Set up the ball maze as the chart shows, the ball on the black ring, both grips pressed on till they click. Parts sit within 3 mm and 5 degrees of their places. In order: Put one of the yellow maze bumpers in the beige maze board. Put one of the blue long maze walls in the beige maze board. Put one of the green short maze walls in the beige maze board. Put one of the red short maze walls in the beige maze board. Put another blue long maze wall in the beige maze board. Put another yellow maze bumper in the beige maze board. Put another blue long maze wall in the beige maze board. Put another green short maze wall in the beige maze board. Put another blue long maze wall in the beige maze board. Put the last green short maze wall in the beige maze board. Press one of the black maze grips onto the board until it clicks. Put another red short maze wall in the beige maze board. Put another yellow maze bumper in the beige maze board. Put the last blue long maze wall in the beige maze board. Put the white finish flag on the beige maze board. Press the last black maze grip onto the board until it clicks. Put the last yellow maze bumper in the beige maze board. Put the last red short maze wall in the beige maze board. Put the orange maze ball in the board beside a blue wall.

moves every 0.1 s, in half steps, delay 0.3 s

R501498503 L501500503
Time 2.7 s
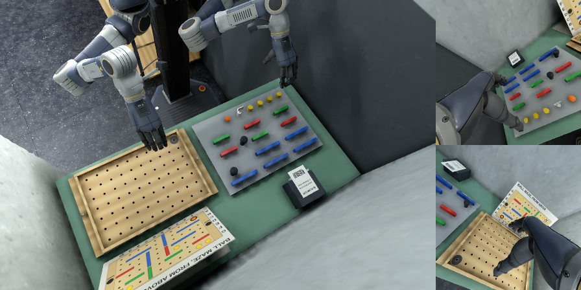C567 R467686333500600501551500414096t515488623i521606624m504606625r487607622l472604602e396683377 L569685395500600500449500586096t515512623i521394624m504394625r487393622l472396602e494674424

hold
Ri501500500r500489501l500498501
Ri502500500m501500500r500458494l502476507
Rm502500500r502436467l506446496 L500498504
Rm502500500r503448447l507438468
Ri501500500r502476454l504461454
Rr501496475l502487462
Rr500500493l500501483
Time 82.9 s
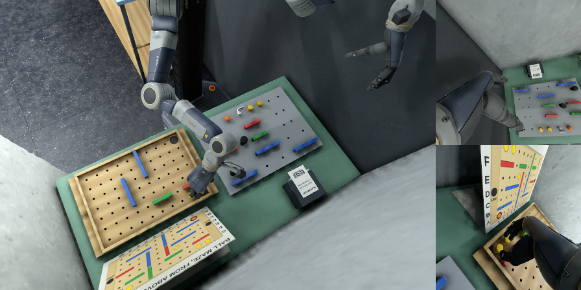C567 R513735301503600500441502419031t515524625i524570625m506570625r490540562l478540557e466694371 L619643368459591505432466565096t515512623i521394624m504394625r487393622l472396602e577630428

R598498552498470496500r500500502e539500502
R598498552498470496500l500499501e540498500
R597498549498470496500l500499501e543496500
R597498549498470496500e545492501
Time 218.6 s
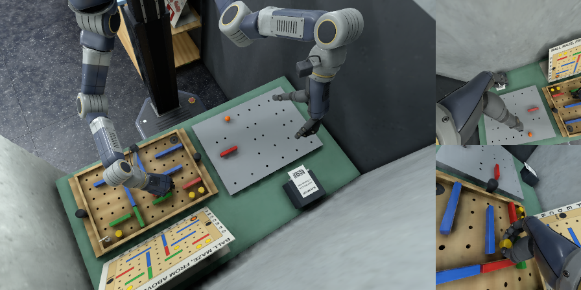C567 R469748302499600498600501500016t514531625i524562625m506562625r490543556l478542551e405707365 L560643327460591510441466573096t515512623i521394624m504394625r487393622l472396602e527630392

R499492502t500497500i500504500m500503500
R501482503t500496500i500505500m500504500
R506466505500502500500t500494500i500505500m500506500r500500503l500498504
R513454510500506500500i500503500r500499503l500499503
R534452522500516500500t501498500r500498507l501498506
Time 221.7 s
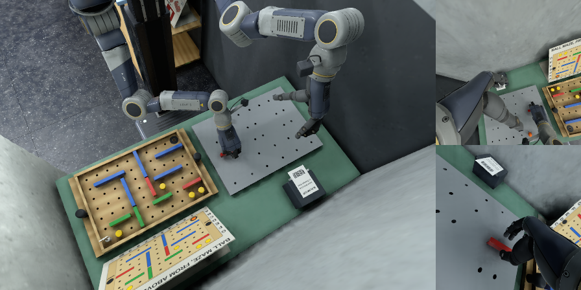C567 R535741342500600500549500413031t515524625i524570626m507570625r490540566l479539560e444708369 L560643327460591510442466573096t515512623i521394624m504394625r487393622l472396602e527630392

hold
hold
hold
R498500499
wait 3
R499514502t500506500i500493500m500495500
R499528502
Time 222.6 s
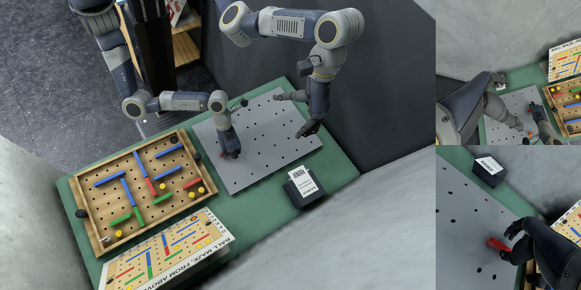C567 R535741342500600500550500413031t515524625i524570626m507570625r490540566l479539560e444708369 L560643327460591510442466573096t515512623i521394624m504394625r487393622l472396602e527630392

R498530504t500506500i500493500m500495500
R498524504t500505500i500493500m500494500
R497516501t500505500i500493500m500495500
R499506502t500505500i500493500m500494500
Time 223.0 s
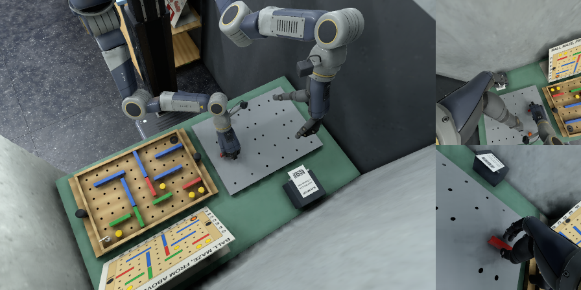C567 R535746342500600500550500413020t515529625i524563626m507565625r490540566l479539560e443709370 L560643327460591510442466573096t515512623i521394624m504394625r487393622l472396602e527630392

Rt500501499i500494499m500494499
R499500502t500500499i499498499m500494500
Rt500506498i499495498m500498499
Rt501515496i498493497m499497498r500501498l500501498
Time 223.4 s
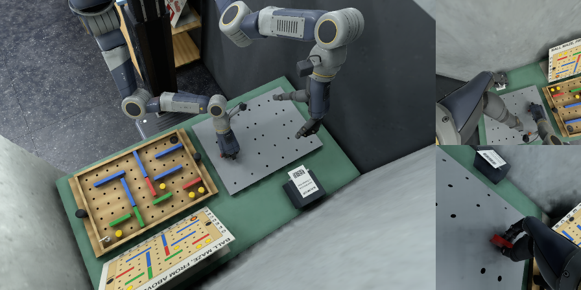C567 R535748342500600500549500413011t515532625i525558627m507559626r490540566l479539560e443710371 L560643327460591510442466573096t515512623i521394624m504394625r487393622l472396602e527630392

Rt502522494i498489497m499495497r500500497l501500497
R497492501t502522493i498488496m499492496
R497486501r500500497l501501497
R497474501i497487495r500500497l501501497
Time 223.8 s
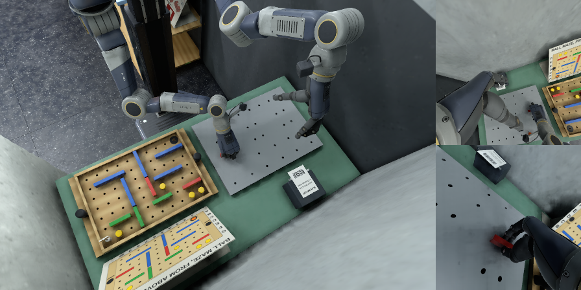C567 R535748342500600500549500413009t515533624i524557626m506558625r490540564l479539558e443710371 L560643327460591510442466573096t515512623i521394624m504394625r487393622l472396602e527630392

R496462500e503488484
R483452494r500500497l500500498
R469448486
R449450476t503520493r500501497l500500498
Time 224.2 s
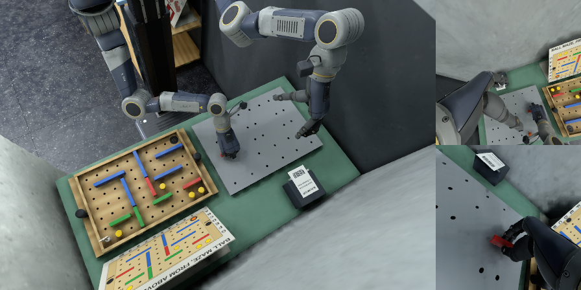C567 R534743342500600500549500413009t514534625i525557626m506558625r490540561l479540555e443708370 L560643327460591510442466573096t515512623i521394624m504394625r487393622l472396602e527630392

R429456467
R415466460
R408476457r499501499l500501499
R404482455e439516511
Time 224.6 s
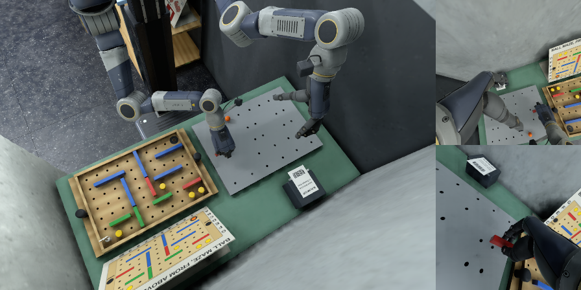C567 R524733336500600500550500413009t514534625i524557626m506558625r491541558l479540553e437709368 L560643327460591510442466573096t515512623i521394624m504394625r487393622l472396602e527630392

R404486455e442514515
R404492455r500501499l500501499e448514522
R404494455e453512524
R404496455e458510524
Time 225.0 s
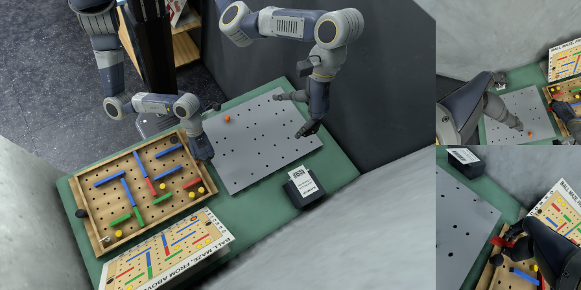C567 R503729326501600500550500413009t514534625i524557626m506558625r490541557l479541552e424714372 L560643327460591510442466573096t515512623i521394624m504394625r487393622l472396602e527630392

R404498455e463508522
R404498455e466506520
R404498455e471502515
R402498454e472500509
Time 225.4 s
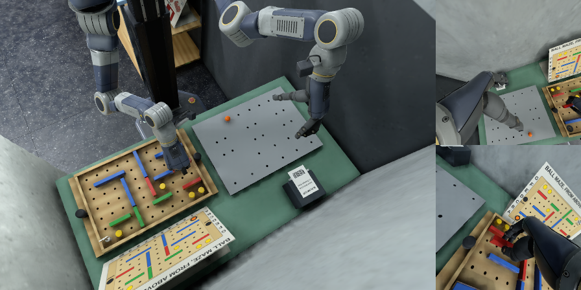C567 R482728316501600500550500413009t514534625i524557626m506558625r490542556l478542551e414716378 L560643327460591510442466573096t515512623i521394624m504394625r487393622l472396602e527630392

R404500455e471498504
R404500455
R404500455
R404502455
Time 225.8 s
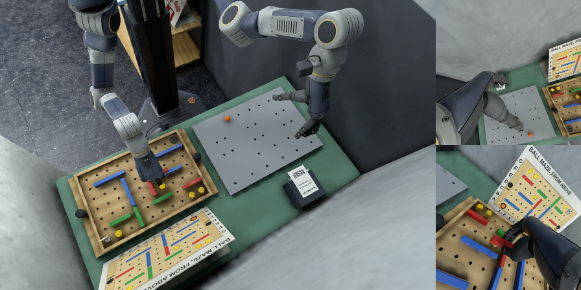C567 R461728305501600500550500413009t514534625i524557626m506558625r490542556l478542551e408717381 L560643327460591510442466573096t515512623i521394624m504394625r487393622l472396602e527630392

R404504455
R406506456
R406510456
R408518457e468480483
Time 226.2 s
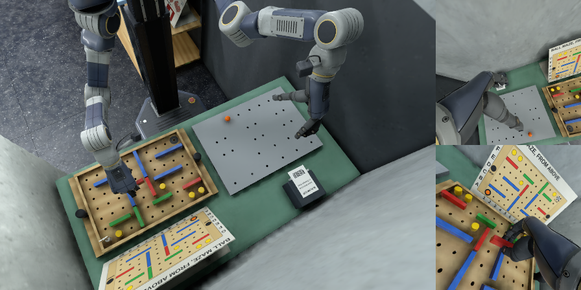C567 R440729295500600501550500413009t514534625i524557626m506558625r490542556l478542551e402715380 L560643327460591510441466573096t515512623i521394624m504394625r487393622l472396602e527630392

R415524460t504520493r500501499
R434530471
R456532481
R477528492
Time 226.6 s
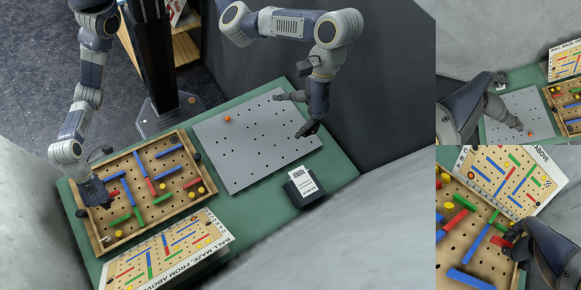C567 R420733285501600501550500413009t514534625i524557626m506558625r490542556l478542551e396711377 L560643327460591510441466573096t515512623i521394624m504394625r487393622l472396602e527630392

R492520498
R499512502
hold
R503500504
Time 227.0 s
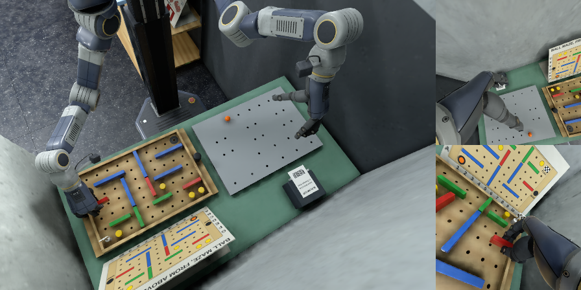C567 R413740282500600501550500413009t515534625i524557626m506558625r490543556l478542551e395711376 L560643327460591510441466573096t515512623i521394624m504394625r487393622l472396602e527630392

hold
hold
hold
hold
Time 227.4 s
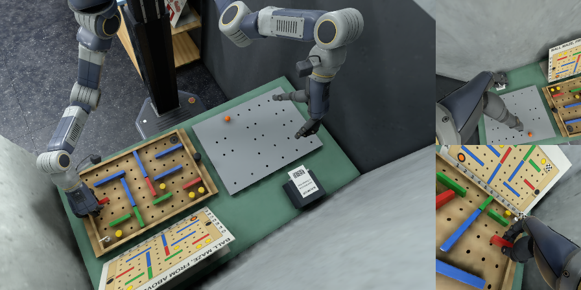C567 R413741282500600500550500413009t515534625i524557626m506558625r490543556l478542551e395711377 L560643327460591510441466573096t515512623i521394624m504394625r487393622l472396602e527630392

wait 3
R502496505
hold
R501498503
hold
R501500503
R501514503501508498500
R500526504500514496500
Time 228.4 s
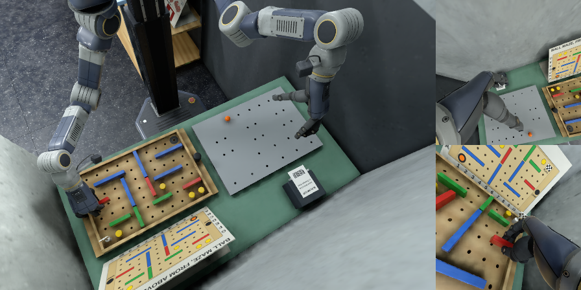C567 R414740282500600500550500413009t515534625i524557626m506558625r490543556l478542551e395711377 L560643327460591510441466573096t515512623i521394624m504394625r487393622l472396602e527630392

R500524504499510497500
R501514503
R501512503
R501514503
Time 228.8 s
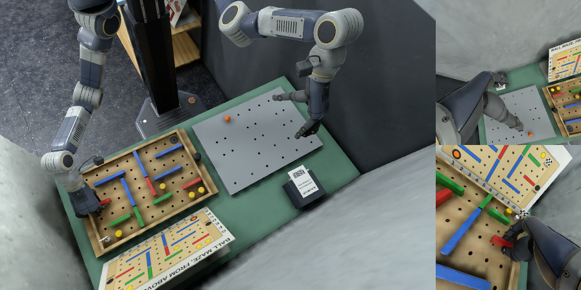C567 R414745282502600501544499410009t515534625i524557626m506558625r490543556l478542551e397713379 L560643327460591510441466573096t515512623i521394624m504394625r487393622l472396602e527630392

hold
hold
hold
R501500503t502510497i498493498m500495498
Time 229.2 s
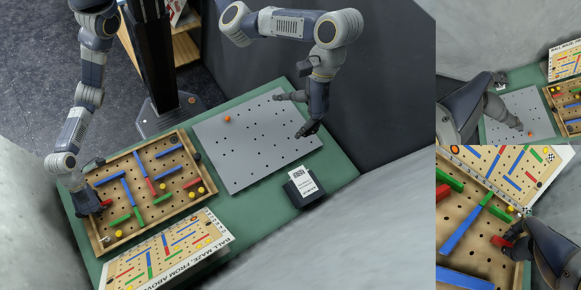C567 R414748282502600500543499410009t515534625i524557626m506558625r490543555l478542551e398713380 L560643327460591510441466573096t515512623i521394624m504394625r487393622l472396602e527630392

R499504502t500501500i500499500m500499500
Rt500498500i500501500m500502500
R501496503t500498500i500503500m500503500
R501490503t500497500i500504500m500504500
R503480504t500493500i500511499m500507500r500499502l500499501
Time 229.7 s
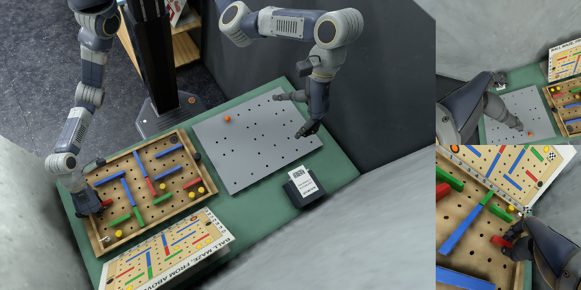C567 R414748282502600500543499410012t515532625i525558627m506559626r490543556l478542551e398713380 L560643327460591510441466573096t515512623i521394624m504394625r487393622l472396602e527630392

R510470511t500488500i499515499m500513500r500498506l501497503
R523464522t500491500i499512499m500510500r500499504l501498505
R546466539500496500500r500497504
R565474555500494500500i500501500r500499505l500500502e515516529
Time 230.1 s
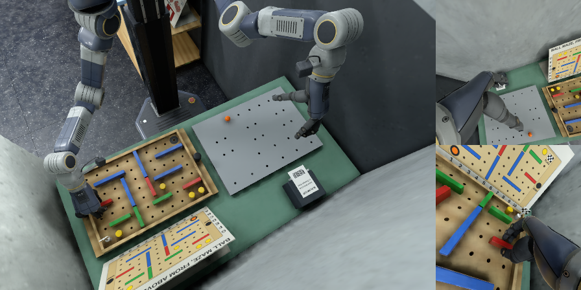C567 R415745283502600500543499410027t514525625i524568626m506567626r490542558l478541552e398713380 L560643327460591510441466573096t515512623i521394624m504394625r487393622l472396602e527630392

R577484567500494500500l500500502
R581488571500494500500
R585490573500492500500r500500502l500500502
R585494573502492501500l500500502
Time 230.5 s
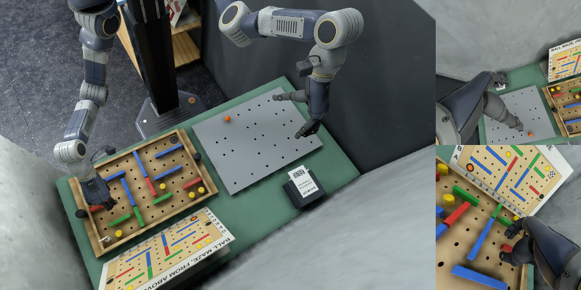C567 R427739293502600500546499411038t514520625i524574626m506573626r490540564l479539556e402717386 L560643327460591510441466573096t515512623i521394624m504394625r487393622l472396602e527630392

R585496573502494501500r500500501
R586496571500494500500l500500502
R585498573500492500500
R585498573500492500500
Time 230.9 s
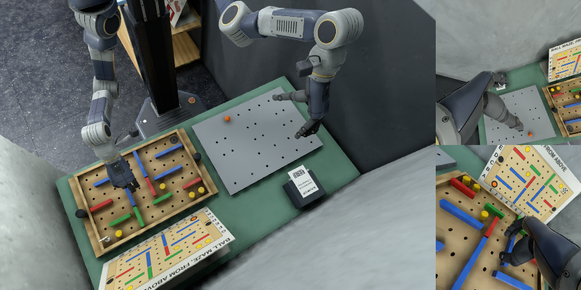C567 R446738309502600500551499414038t514520625i524573626m506573626r490540566l478539558e410722396 L560643327460591510441466573096t515512623i521394624m504394625r487393622l472396602e527630392

R585498573500492500500
R585500573500494500500l501500500
R585500573502494501500
R585498573500492500500
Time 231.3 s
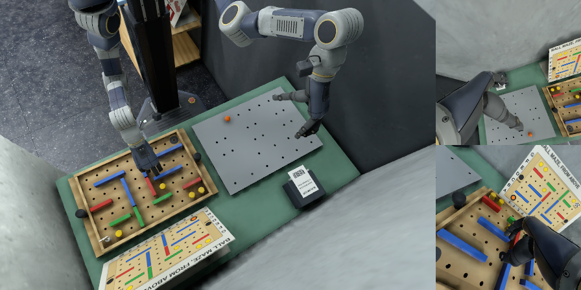C567 R465738324501600500556499417038t514520625i524573626m506573626r490540566l478539560e416723405 L560643327460591510442466573096t515512623i521394624m504394625r487393622l472396602e527630392

R583500572500492500500
R585500573500492500500e492498470
R586498571500494500500e493496448
R584500570500494500500e502494435
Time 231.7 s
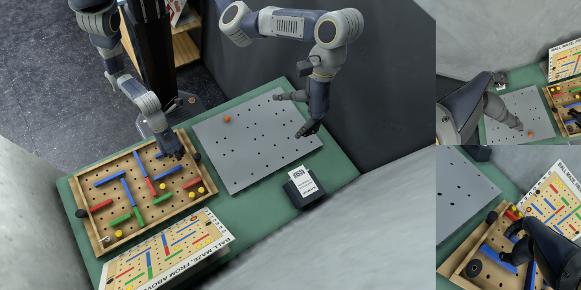C567 R483738340501600500560500420038t514520625i524573626m506573626r490540566l479539560e417724408 L560643327460591510442466573096t515512623i521394624m504394625r487393622l472396602e527630392

R585500573500492500500
R583500572500492500500
R583500572501494498500
R585502573501494498500
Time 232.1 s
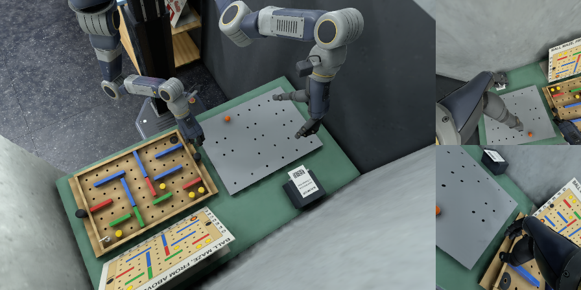C567 R502738356500600500564500423038t514520625i524573626m506573626r490540566l479539560e418722395 L560643327460591510441466573096t515512623i521394624m504394625r487393622l472396602e527630392

R585502573500492500500
R579504571502492501500e577470454
R567506560503494499500
R551506546501496498500
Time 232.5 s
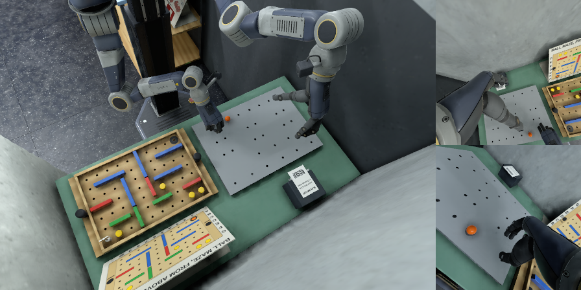C567 R521738371500600499568500427038t514520625i524573626m506573626r490540566l479539560e431718381 L560643327460591510441466573096t515512623i521394624m504394625r487393622l472396602e527630392

R532508531
R516510517
R506510507
hold
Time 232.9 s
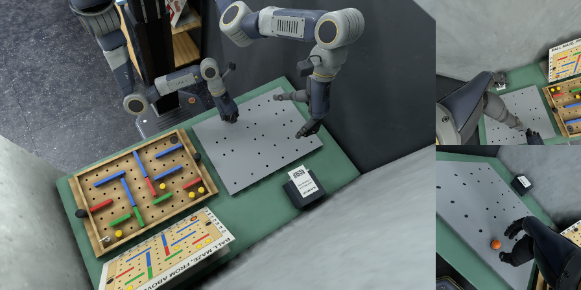C567 R533740381499600500570500429038t514520625i524573626m506573626r490540566l479539560e442713378 L561643327460591510442466573096t515512623i521394624m504394625r487393622l472396602e527630392

R497502501500498500500
hold
hold
hold
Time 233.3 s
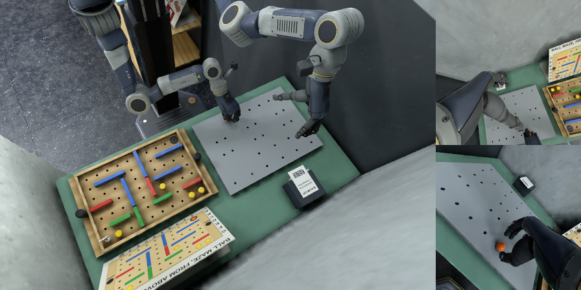C567 R534742382500600500570500429038t514520625i524573626m506573626r490540566l479539560e443713378 L560643327460591510442466573096t515512623i521394624m504394625r487393622l472396602e527630392

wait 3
R498500499
hold
R497500501
hold
hold
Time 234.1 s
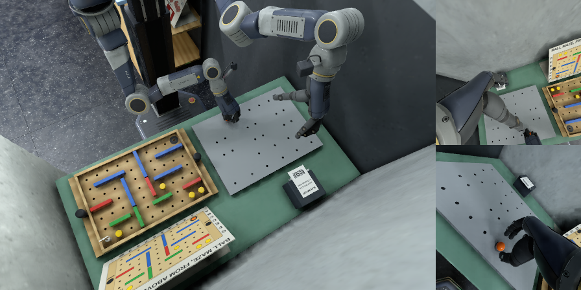C567 R533742382500600500571500429038t514520625i524573626m506573626r490540566l479539560e443713378 L560643327460591510442466573096t515512623i521394624m504394625r487393622l472396602e527630392

R499514502t501506500i500495500m500495500
R499530502t501507500i500494500m500494500
R499532502t500507500i500494500m500494500
R497526501t500506500i500494500m500494500
R497514501t500506500i500494500m500494500
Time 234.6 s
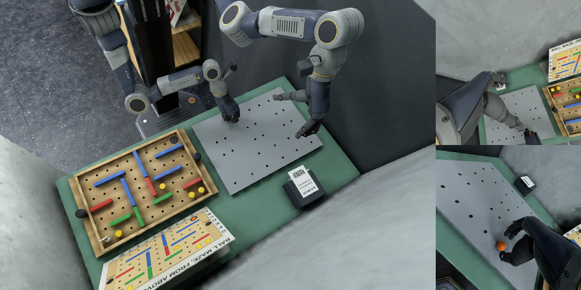C567 R533745382500600500571500429031t515524625i524570626m506569626r490540566l479539560e441714379 L560643327460591510442466573096t515512623i521394624m504394625r487393622l472396602e527630392

R499504502t500506500i500494500m500494500
R499500502t500501499i500494499m500499499
Rt500505498i500498499m500497498
Rt501510497i499497499m500496498r500501498l500500498
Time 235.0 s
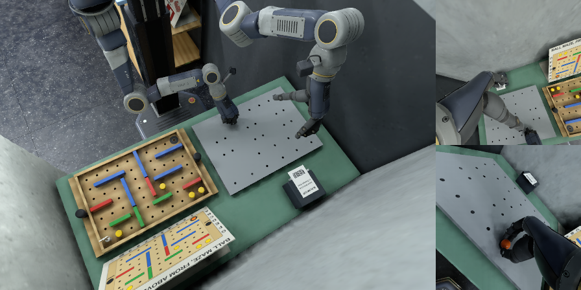C567 R533749382500600500571500429020t515529625i524563626m507564626r490540566l479539560e440715380 L560643327460591510442466573096t515512623i521394624m504394625r487393622l472396602e527630392

Rt501512497r500500497
Rl500500497
R499494502t501510498i499496499m499495499r500500497
R497486501i499495498m499494498r500500497l501500498
